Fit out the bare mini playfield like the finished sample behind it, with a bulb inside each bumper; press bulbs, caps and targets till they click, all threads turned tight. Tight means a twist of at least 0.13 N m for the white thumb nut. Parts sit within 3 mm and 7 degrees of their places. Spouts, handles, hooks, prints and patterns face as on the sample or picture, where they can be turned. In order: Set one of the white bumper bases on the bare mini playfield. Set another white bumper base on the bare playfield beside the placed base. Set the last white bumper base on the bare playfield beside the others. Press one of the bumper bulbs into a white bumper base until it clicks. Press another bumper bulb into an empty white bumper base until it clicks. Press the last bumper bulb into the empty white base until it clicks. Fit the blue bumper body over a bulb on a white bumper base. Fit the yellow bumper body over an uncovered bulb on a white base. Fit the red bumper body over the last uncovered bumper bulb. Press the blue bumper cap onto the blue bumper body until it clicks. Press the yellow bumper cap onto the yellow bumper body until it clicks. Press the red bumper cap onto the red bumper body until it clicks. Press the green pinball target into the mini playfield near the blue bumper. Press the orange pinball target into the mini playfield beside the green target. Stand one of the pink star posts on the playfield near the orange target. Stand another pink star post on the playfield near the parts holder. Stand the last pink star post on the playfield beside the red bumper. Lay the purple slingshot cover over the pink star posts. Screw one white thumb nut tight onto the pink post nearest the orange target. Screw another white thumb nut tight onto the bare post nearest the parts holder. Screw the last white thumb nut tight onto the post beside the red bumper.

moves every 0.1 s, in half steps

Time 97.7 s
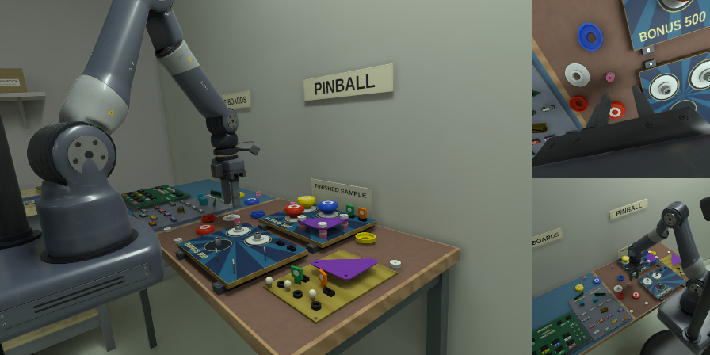C513 R473566465500600500558499419040e444438428

R479520597
R482526586
R484532571
R491532544
R495526522502500501500
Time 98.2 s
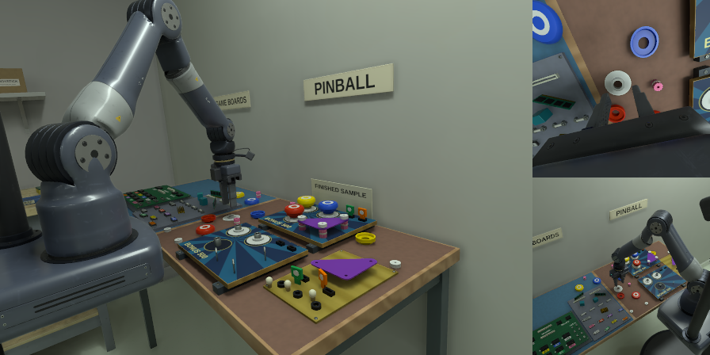C513 R468574489500600499558499419040e444448443

R500514506
hold
hold
R499498497
R499500497
R499512497
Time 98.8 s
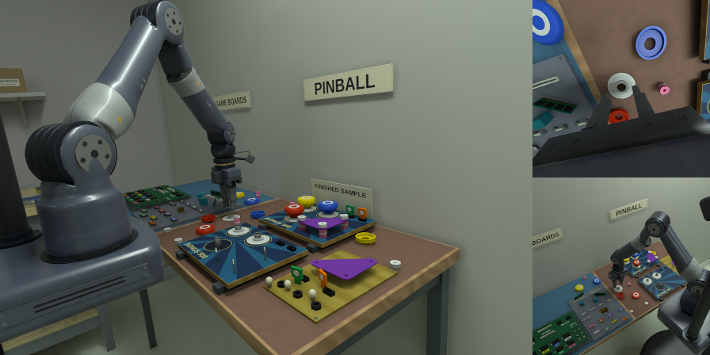C513 R467576490500600500558500419040e444449444

R502522496
R502524496
R501520498
R499516497
R499512497500500500460
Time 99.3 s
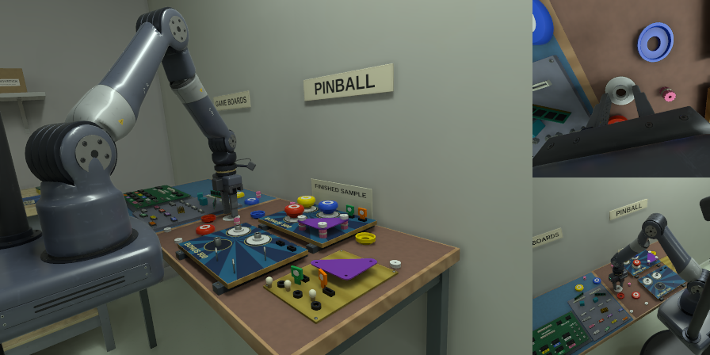C513 R468582490500600500558500419040e446453447

R501506498
R500502500
hold
R499500497
hold
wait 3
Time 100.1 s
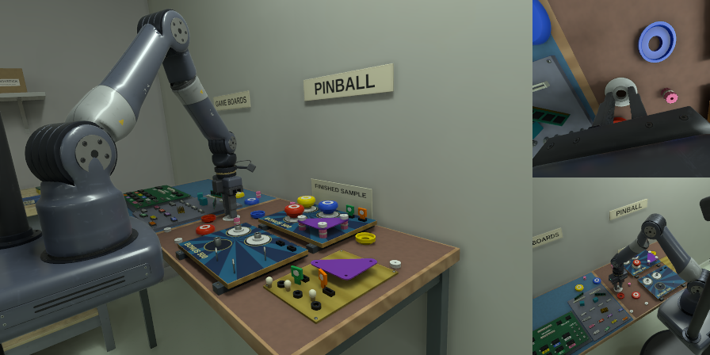C513 R468583490500600500558500419026e446454448

R499478497
R499456493
R500438474
R502434449
R501442420
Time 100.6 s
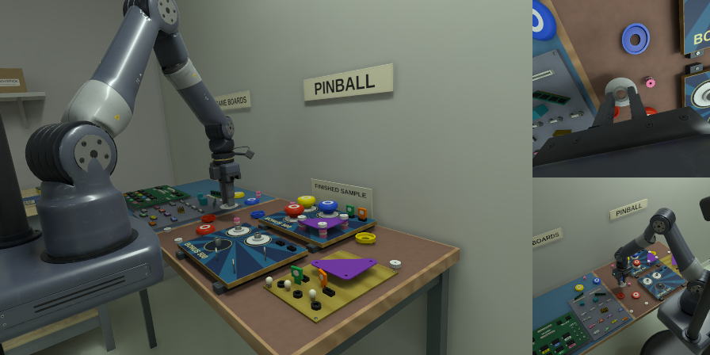C513 R468570482500600500558500419026e443445439

R500458400
R499474392500500500500
R498486389
R497494386
R499500387
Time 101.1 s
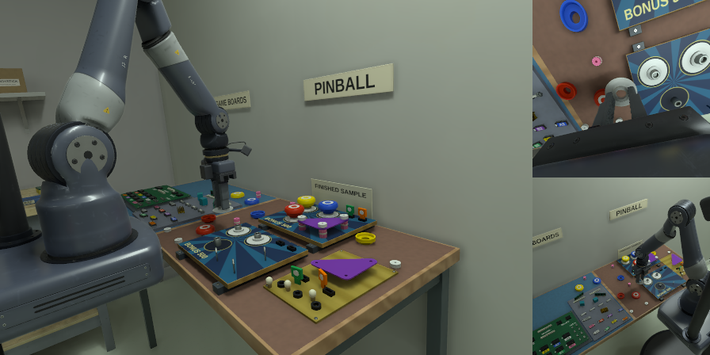C513 R467565453500600501558501419026e441434421

R501506388
R498510389
R498512400
R500514411
R501516435
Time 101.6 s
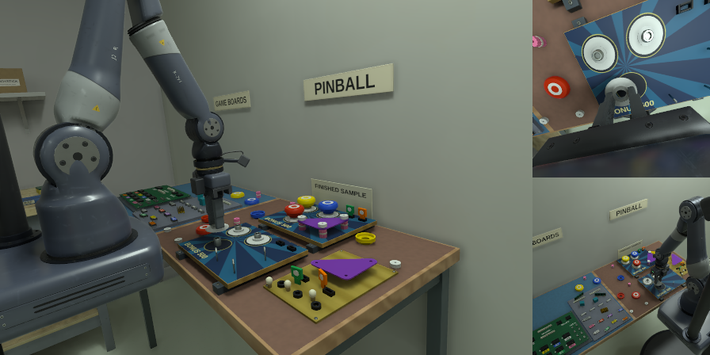C513 R468568426500600501558501418026e443430409

R500516459
R500510480
hold
hold
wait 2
R502500501
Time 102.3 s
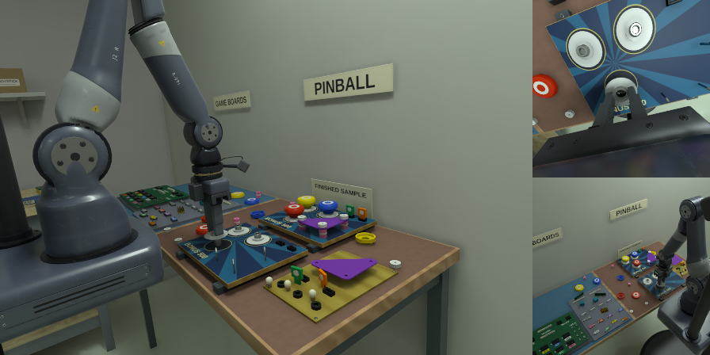C513 R468570422500600500558500419026e446431408

hold
hold
R500500500
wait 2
R500512500
R498524499
